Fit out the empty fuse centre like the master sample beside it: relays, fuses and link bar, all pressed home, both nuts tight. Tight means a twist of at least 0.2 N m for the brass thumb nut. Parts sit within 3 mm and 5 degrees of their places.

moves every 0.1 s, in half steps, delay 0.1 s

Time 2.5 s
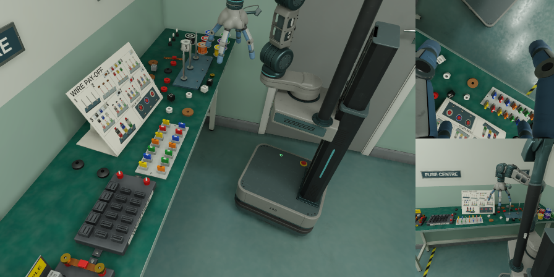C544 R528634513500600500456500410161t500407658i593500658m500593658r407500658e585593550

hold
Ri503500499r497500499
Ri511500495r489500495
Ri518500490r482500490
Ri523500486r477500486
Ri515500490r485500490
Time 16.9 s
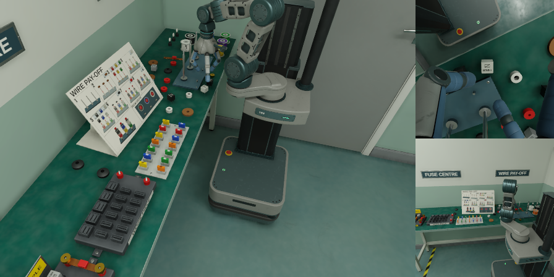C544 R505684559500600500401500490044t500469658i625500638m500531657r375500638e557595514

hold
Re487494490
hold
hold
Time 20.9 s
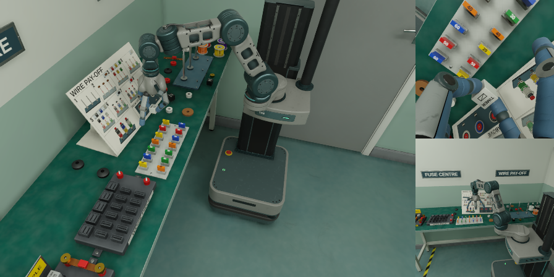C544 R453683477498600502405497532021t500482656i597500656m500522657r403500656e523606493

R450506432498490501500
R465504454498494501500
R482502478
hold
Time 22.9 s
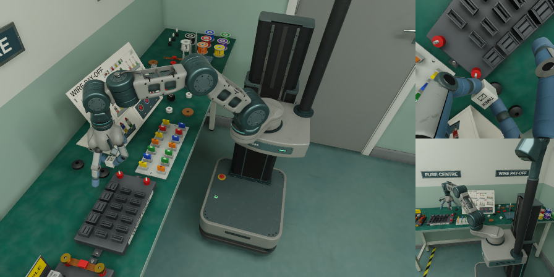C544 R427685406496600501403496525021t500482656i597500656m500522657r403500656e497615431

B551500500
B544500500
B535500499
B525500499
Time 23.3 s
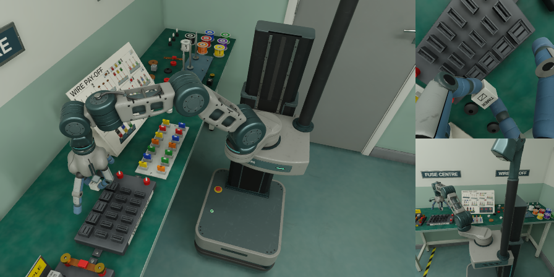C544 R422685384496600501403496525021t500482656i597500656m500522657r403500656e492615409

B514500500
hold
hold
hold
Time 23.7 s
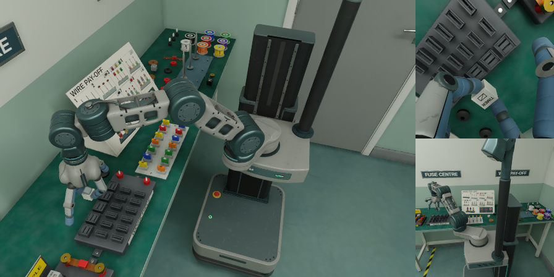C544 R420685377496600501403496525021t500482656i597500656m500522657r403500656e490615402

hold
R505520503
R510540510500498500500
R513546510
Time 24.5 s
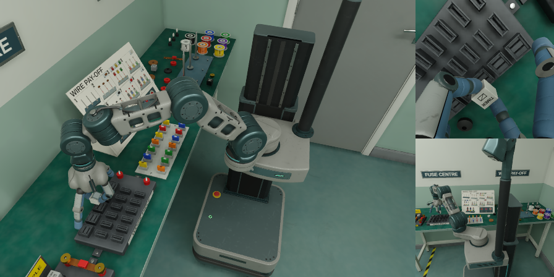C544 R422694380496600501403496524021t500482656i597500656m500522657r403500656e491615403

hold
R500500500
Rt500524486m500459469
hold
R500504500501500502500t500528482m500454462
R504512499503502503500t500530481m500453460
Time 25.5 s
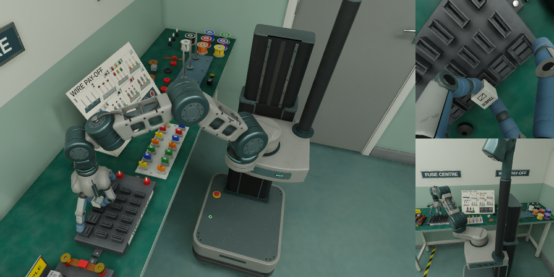C544 R423699379495600502403495525021t500482657i597500656m500521657r403500656e492615402

R500528500
R500536500
R500538503500500500500
Rt500532478m500455464
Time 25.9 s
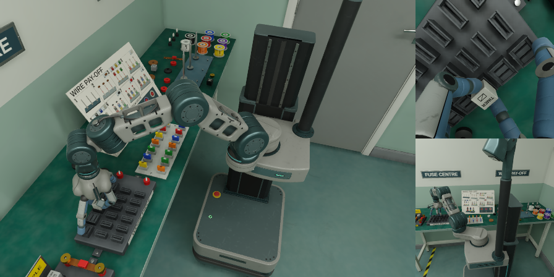C544 R423701379494600502403494525020t500482656i597500656m500521656r403500656e491616401

hold
hold
R498512501t500524485m500463475
R498500501t500509496m500486494
R498498501t500499500m500501500
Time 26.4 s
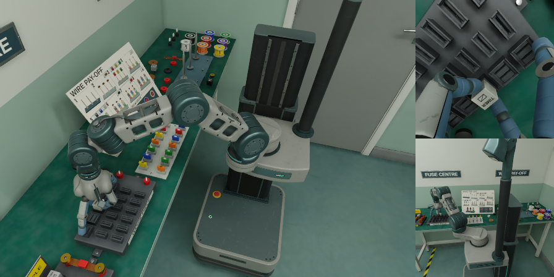C544 R423702379494600502403494525021t500482656i597500656m500522656r403500656e492616401

R501494504
R504470517500502500500t500498500m500502500
R509446537500506500500t500495499i502500499m500504499r498500499
R519454572500510500500t500490500i514500492m500508500r486500492
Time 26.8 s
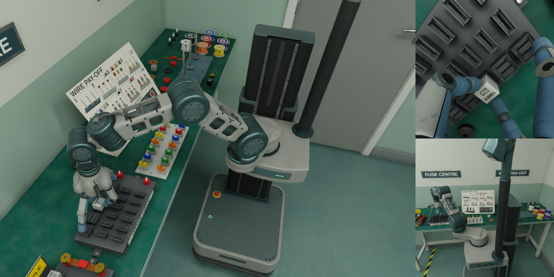C544 R423698381494600502403494525027t500479657i597500656m500524657r403500656e493615402

R529482603500514497500t500491501i520500488m500506500r483500490
R531496619500516497500i520500487r482500489
R533496620500518497500i514500490r485500489
R534496619500518497500i509500493r489500491
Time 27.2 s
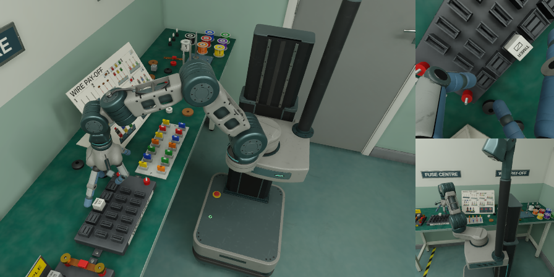C544 R429694403495600502407495535042t500470657i617500645m500531657r385500646e499607411

R534498619500518497500i505500495
R534498619500516497500
R534498619502516499500i502500498
R533498620502518499500r499500499
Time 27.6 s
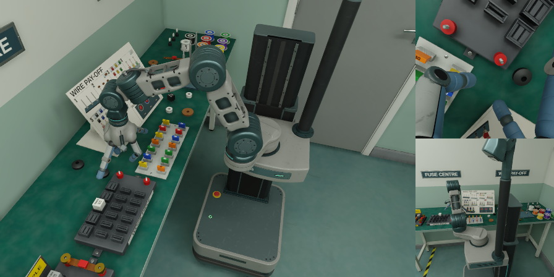C544 R436693428496600502412496546043t500469657i623500639m500531657r377500639e505601421

R533498620499518498500
R534498619499516498500
R534498619500516497500
R534498619500518497500
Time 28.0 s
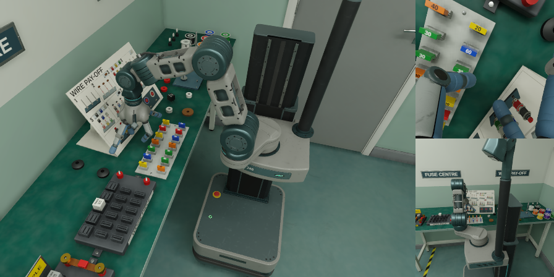C544 R444693453497600502418497557043t500469657i624500638m500531657r376500639e508599430

R533498620500518497500
R533496620499518498500
R534496619500516500500
R533498620502516499500
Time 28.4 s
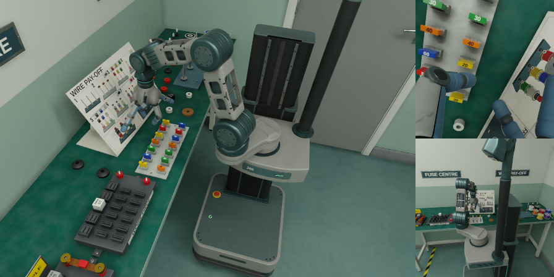C544 R451692478498600501426498567043t500469657i624500638m500531657r376500638e508598440

R533498620502518499500
R533498620499518498500
R534498619499518498500
R534498619500516500500
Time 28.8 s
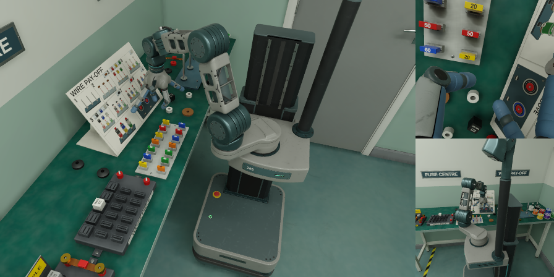C544 R458692503499600500435499576043t500469657i624500638m500531657r376500638e505599453

R533498617500516500500
R532498613500516500500
R529498605502516499500
R524498586502512499500e491526556
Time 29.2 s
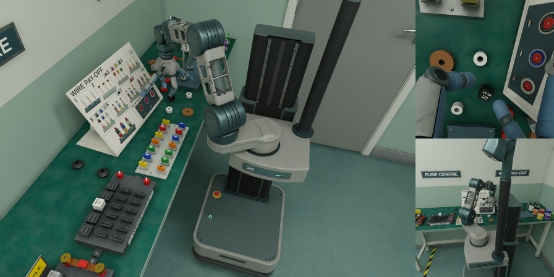C544 R465691527500600500444500583043t500469657i624500638m500531657r376500638e503602468

R520498566500510500500e497520544
R512500537
R504500515
hold
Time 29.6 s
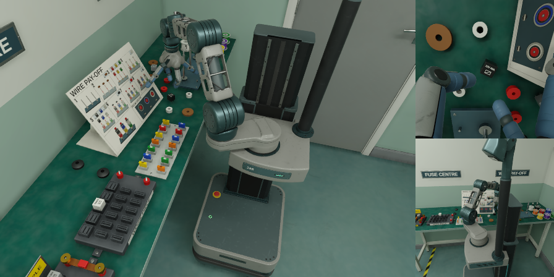C544 R468691539500600500449500586043t500469657i624500638m500531657r376500638e502606478

hold
hold
R497510497500464500500
R496518495500426500500
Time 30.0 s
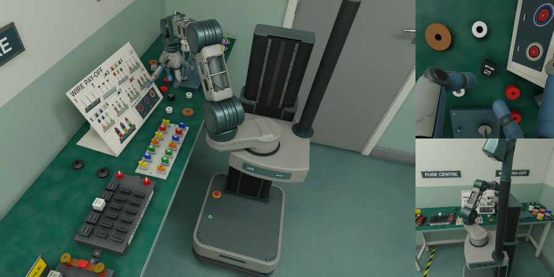C544 R468691539500600500447500585043t500469657i624500638m500531657r376500638e502606478

R493526495500406500500
R492526493500400500500
R492528493502396499500
R492528493502396499500
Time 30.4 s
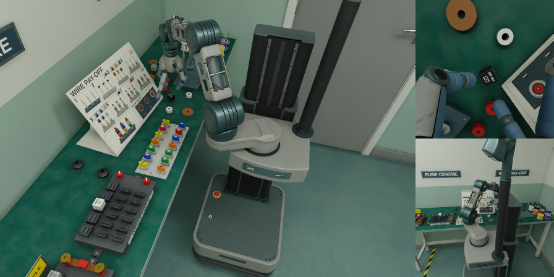C544 R467696538500600500405500532043t500469657i624500638m500531657r376500638e501607479

R492530493500400500500
R493532495500410500500
R497538497500438500500
R500542497500470500500t500504500m500496500
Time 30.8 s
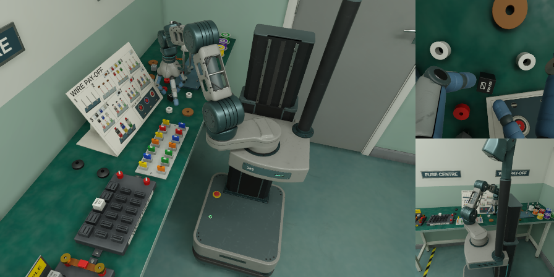C544 R465703537500600500406500465043t500469657i624500638m500531657r376500638e500608480

R499532498500490500500
R500514500t500505500
R500502500t500505500m500496500
Rt500505500m500496500
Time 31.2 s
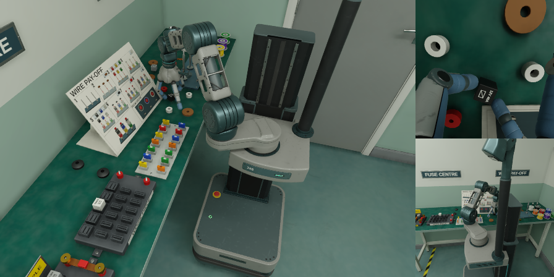C544 R465709537500600500410500457034t500474657i624500638m500527657r376500638e498610482

Rt500505500
Rt500501500m500501500
Rt500509495i499500501m500485493r501500501
R499494496t500519489i496500504m500469483r504500504
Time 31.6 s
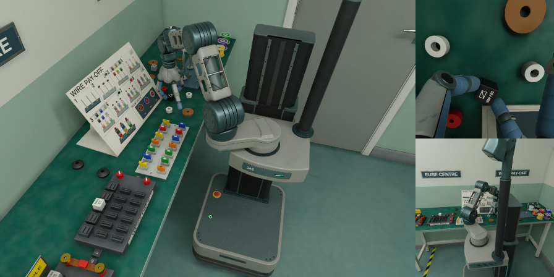C544 R465708537500600500410500457030t500478658i624500638m500526657r376500638e498610482

R496468483500504500500t500526484i493500506m500460473r507500506
R490444462500508500500t500524485i493500506m500462474r507500506
R479446427500514500500t500523486i493500506r507500506
R473462396500520500500i493500505r507500505
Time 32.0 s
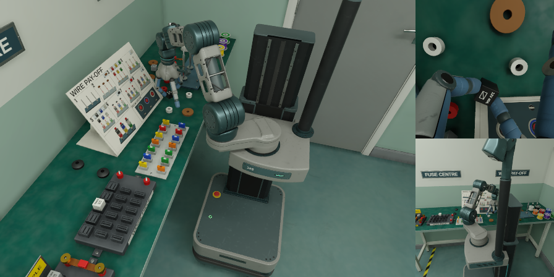C544 R464701531500600500408500461023t500481655i617500644m500523656r383500644e500607478

R469474381500522500500i493500505r506500505
R467476380498522501500i494500504r505500504
R469478381498522501500i493500504r506500504
R469478381498522501500i494500504r502500502
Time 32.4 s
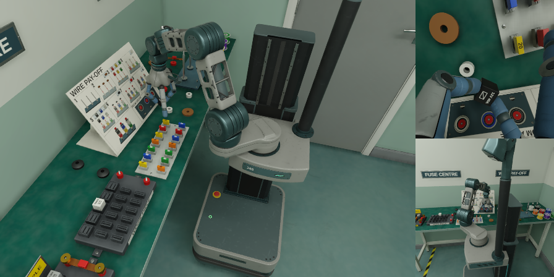C544 R457695507499600500403499476023t500481655i610500649m500523656r390500649e502601460

R467478380498522501500i494500503
R466478381498522501500i495500503m500462474r501500500
R467480380498522501500r499500500
R467482380498522501500t500522487i496500502r501500500
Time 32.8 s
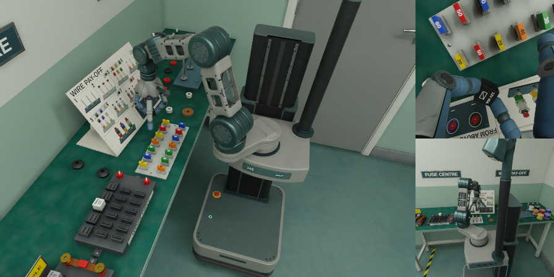C544 R450691482498600501400498492023t500481655i603500654m500523656r392500651e506599445

R467486380498522501500i498500501r503500502
R467490380498524501500r502500501
R466496378498524501500i498500501r503500502
R466500378498522501500
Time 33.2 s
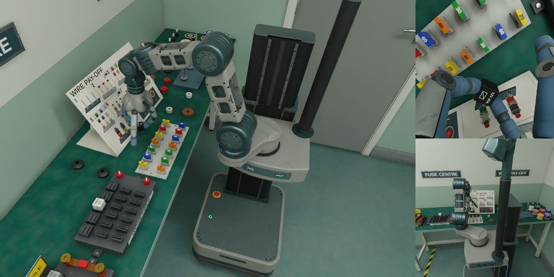C544 R443688456498600501400497510023t500481655i600500655m500523656r394500652e508598434

R467504380498522501500
R467506380500524503500
R467506380500524503500
R468506377500522503500r499500499
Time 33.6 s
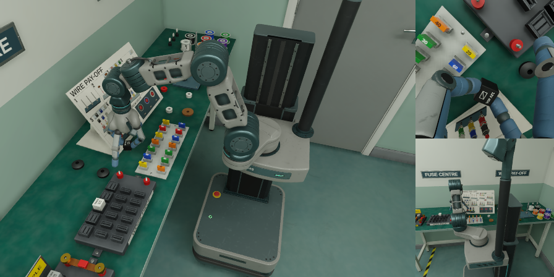C544 R436689431497600501404497526023t500481655i599500656m500523656r396500653e506600425

R466506378498522501500
R467506380498522501500
R470506386500522503500m500462473r502500501
R473508396500520503500r504500502
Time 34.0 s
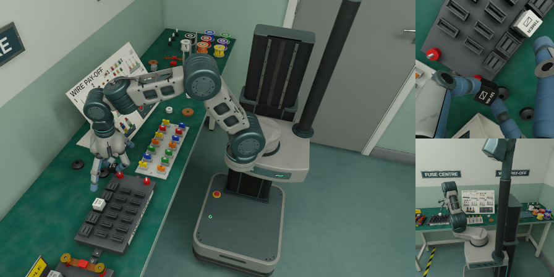C544 R429690405497600502409496542023t500481655i599500656m500523656r395500652e501604415

R479516420498514501500
R484524446500510500500
R491520473r503500501
R497510490
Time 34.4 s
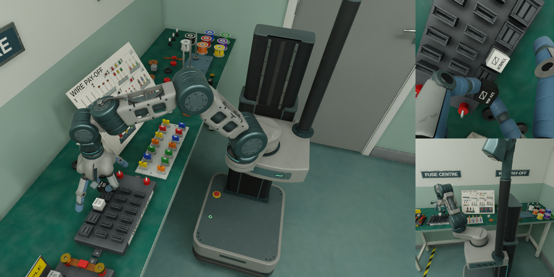C544 R425694390497600503414496551023t500481655i599500656m500523656r398500654e495610407

Rr503500501
R500500503498500501500
hold
hold
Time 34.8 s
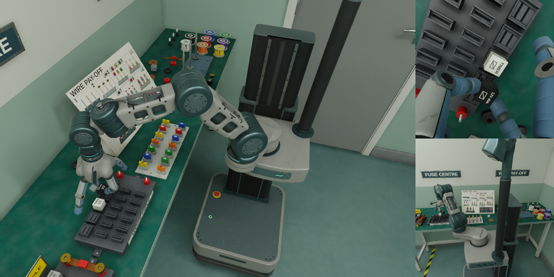C544 R425695390496600503414495551023t500481655i599500656m500523656r402500655e495611406

hold
R504502502t500526484m500457466r501500501
R507502505497502500500t500527483m500455464
R505506503
R503510503
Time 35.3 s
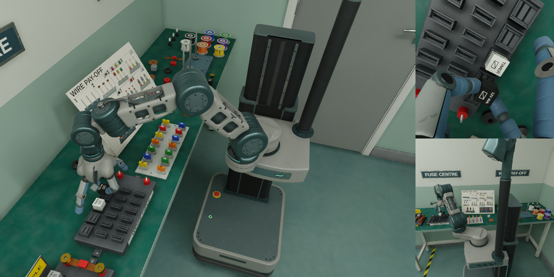C544 R425695390496600502414496551023t500481655i599500656m500522656r402500656e495611407

R500516500
R500520500
R500524500
R500528500
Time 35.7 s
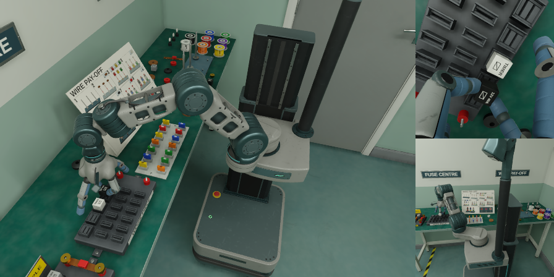C544 R426698390496600501414496552023t500481655i599500656m500522656r403500656e495611407

R502530499
R500534500
R502532499t500528481m500457466
hold
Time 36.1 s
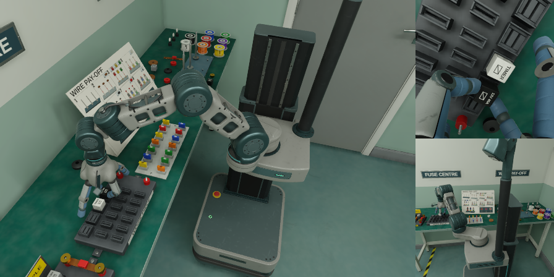C544 R425701390495600501414495552022t500481655i599500656m500522656r403500656e494612406

hold
R500510500t500522487m500465477
R500500500t500508496m500487494
R500498500t500499500m500501500
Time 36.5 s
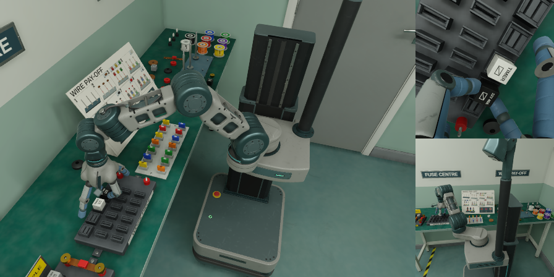C544 R426702390495600501414495551023t500481654i599500656m500522655r403500656e494612406

R500498500t500497500m500503500
Rt500497500m500503500
R501496502
R505470519502498499500
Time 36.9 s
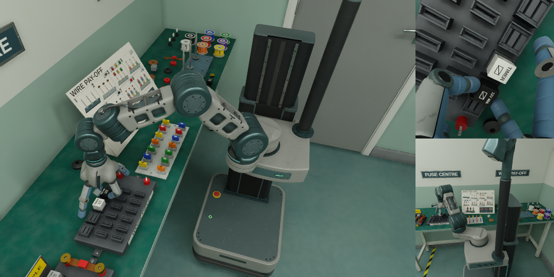C544 R426702390496600501414496552029t500477655i599500656m500526656r403500656e494612407

R510442544502496499500t500497501i508500495m500501500r491500495
R514442581500494500500t500496501i512500493m500502500r487500493e532470536
R521460612499492498500t500495502i515500491m500503501r485500491
R524472625499490498500t500496502i516500489r486500490
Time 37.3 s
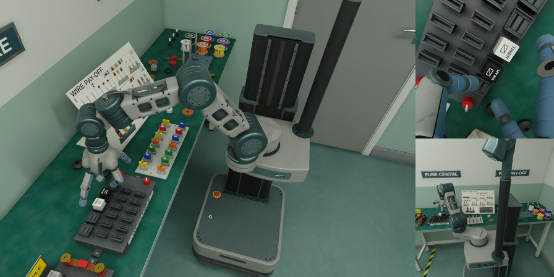C544 R427693399496600502413496549034t500474655i605500652m500527656r396500653e498608411

R523474628500490500500i513500490m500502501r487500490
R526474628502490499500t500498501i509500492m500502501r489500491
R525474626502490499500i506500495r493500495
R525476626500490497500r496500496
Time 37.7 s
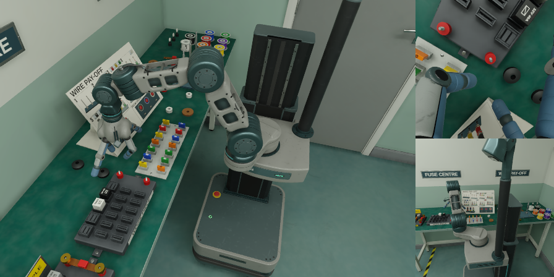C544 R433687426496600501410496543040t500471657i621500641m500529657r381500642e504602422

R526478628500492497500
R531480627
R533482627502502499500
R536486625502508499500
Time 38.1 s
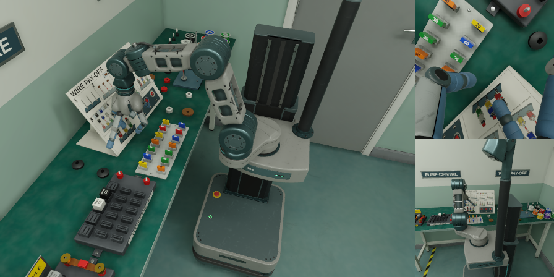C544 R438682453497600500407497537042t500470658i624500638m500530657r376500638e507599432

R539490625502514499500
R544492624502518499500
R545494623500522500500
R547494622500522500500
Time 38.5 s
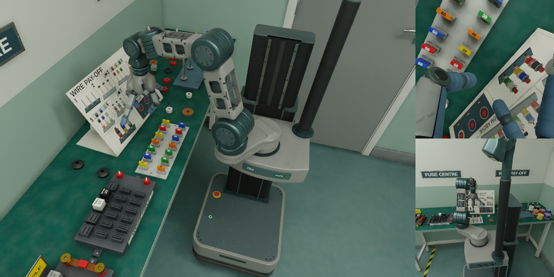C544 R447680479497600501411497545042t500470658i624500638m500530657r376500638e508598441

R548494623502522499500
R548494623500522497500
R545496623502524499500
R545496623500524500500
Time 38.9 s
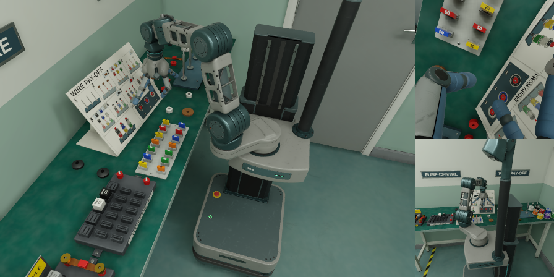C544 R457679505498600501419498558042t500470658i624500638m500530657r376500638e507598453

R547494622500522500500
R542496625500520500500
R538498626502518499500
R528504627502514499500
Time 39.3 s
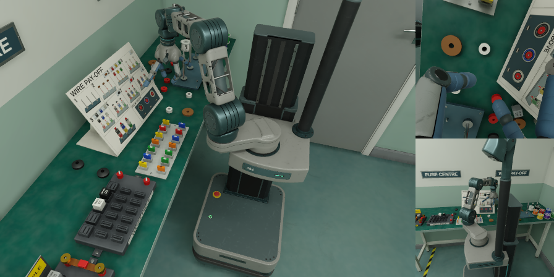C544 R466678531498600501429498571042t500470658i624500638m500530657r376500638e505601470

R516508628500510500500
R503512631500504500500
R493516632
R481522626502496499500
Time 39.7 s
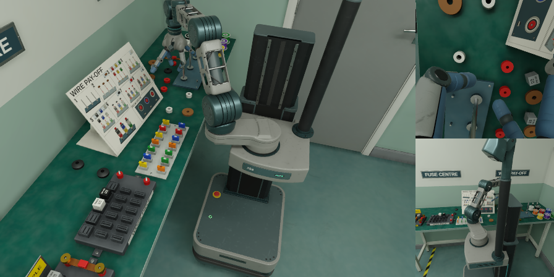C544 R470679558499600500435499576042t500470658i624500638m500530657r376500638e502609493

R466526617500494500500
R434532574
R406536524
R392532471503500500500
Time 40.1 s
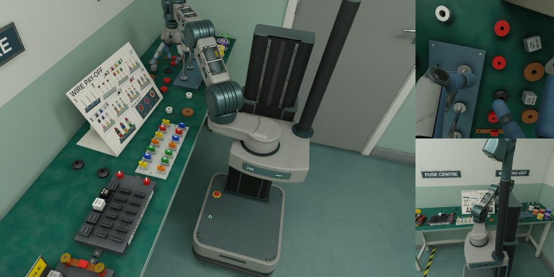C544 R464684581500600499433501575042t500470658i624500638m500530657r376500638e497623518

R401526444e452506472
R420518439501502502500
R440512451
R467508472
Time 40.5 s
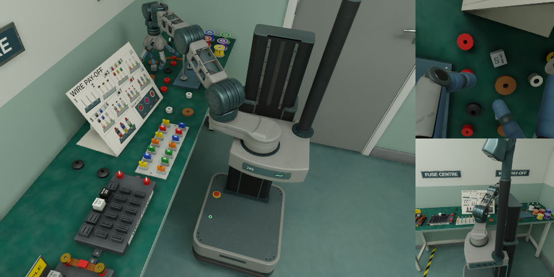C544 R444690572500600500434500575042t500470658i624500638m500530657r376500638e488628516

R488502489
hold
R500500500500500500500
hold
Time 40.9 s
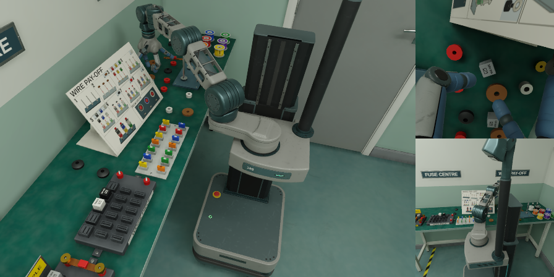C544 R440691569500600500434500575042t500470658i624500638m500530657r376500638e486628514

hold
hold
R524492524500498500500
R547484549500494500500
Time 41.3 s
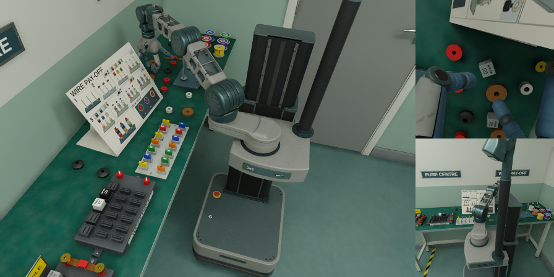C544 R439691569500600500434500575042t500470658i624500638m500530657r376500638e486628514

R561480569500480500500
R557484570500460500500
R534498558500432500500
R513510538500412500500e522510544
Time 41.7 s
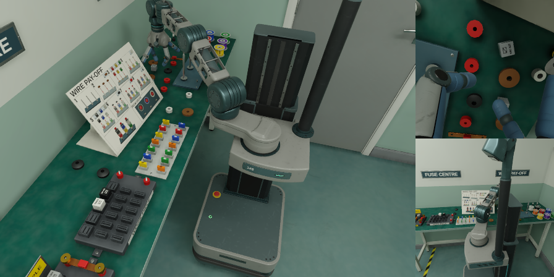C544 R450688581500600500423500564042t500470658i624500638m500530657r376500638e492630523

R487526500500402500500e503486507
R468534464500402500500e491470476
R455540438502404499500e482466458
R451544429501408502500e478466454
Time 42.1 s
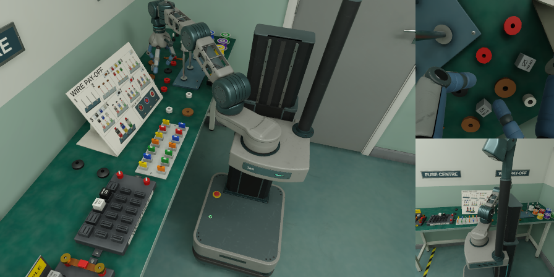C544 R449692583500600499400500502042t500470658i624500638m500530657r376500638e494629526

R453548430500414500500e478478456
R460548437500426500500e479488468
R475548459500452500500
R488542479500478500500t500505500m500495500
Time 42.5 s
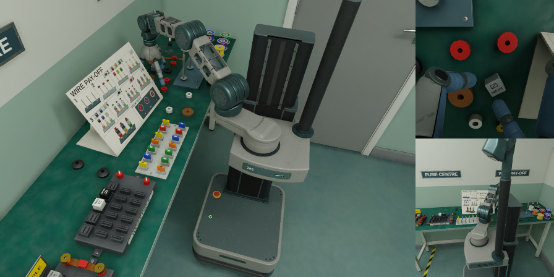C544 R439702569500600500417500444042t500470658i624500638m500530657r376500638e489624518

R497528493500492500500
R499514498t500505500
Rt500505500m500495500
R501498502t500505500m500495500
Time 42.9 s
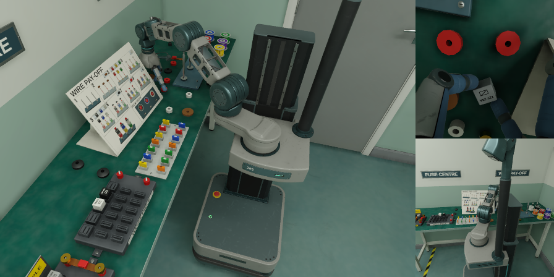C544 R438709566500600500424500435033t500475658i624500638m500526657r376500638e487625517

R500498500t500503500m500495500
R500500500t500510495i499500501m500485493r501500501
Rt500520489i496500504m500470482r504500504
R503494500t500527482i493500506m500460471r507500506
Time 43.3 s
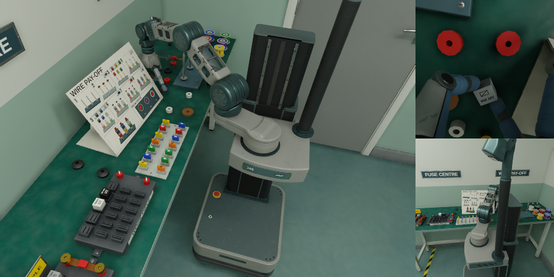C544 R438708566500600500424500435027t500477658i624500638m500524658r376500638e487625517

R517464502500492500500t500525484i493500506r507500506
R537434501500482500500t500525485i493500506r507500506
R571428505501464502500i493500505m500461472r507500505
R599440502498450501500i493500505r507500505
